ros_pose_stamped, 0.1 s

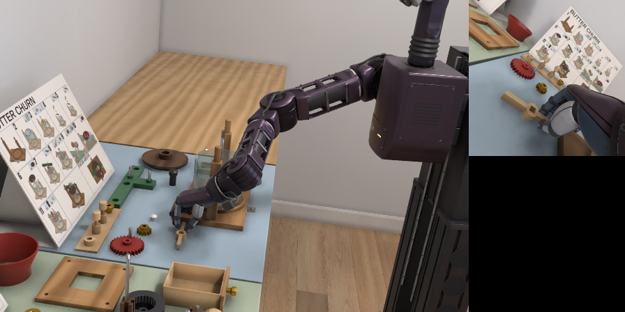R 580 129 16, 18 -4 -98, 95 -23 18, 4, tips 12 30 104, 21 45 106, 5 48 105, -8 34 52, -17 32 47. Base. Camera 606 1352 710, -10 -92 -38, -99 6 10
pose: {position: {x: 0.5802, y: 0.1294, z: 0.0159}, orientation: {x: 0.784, y: 0.614, z: 0.057, w: 0.072}}
gripper: {position: 0.0035}
thumb: {thumb_x: 0.0120, thumb_y: 0.0305, thumb_z: 0.1042}
index: {index_x: 0.0208, index_y: 0.0453, index_z: 0.1060}
middle: {middle_x: 0.0051, middle_y: 0.0479, middle_z: 0.1048}
ring: {ring_x: -0.0079, ring_y: 0.0335, ring_z: 0.0520}
little: {little_x: -0.0169, little_y: 0.0324, little_z: 0.0469}
base: {forward: 0.0000, left: 0.0000, turn_left: 0.000}

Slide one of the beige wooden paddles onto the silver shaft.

pose: {position: {x: 0.5802, y: 0.1295, z: 0.0158}, orientation: {x: 0.784, y: 0.614, z: 0.057, w: 0.072}}
gripper: {position: 0.0000}
thumb: {thumb_x: 0.0141, thumb_y: 0.0430, thumb_z: 0.0997}
index: {index_x: 0.0186, index_y: 0.0377, index_z: 0.1031}
middle: {middle_x: 0.0053, middle_y: 0.0431, middle_z: 0.1030}
ring: {ring_x: -0.0079, ring_y: 0.0336, ring_z: 0.0506}
little: {little_x: -0.0170, little_y: 0.0324, little_z: 0.0449}
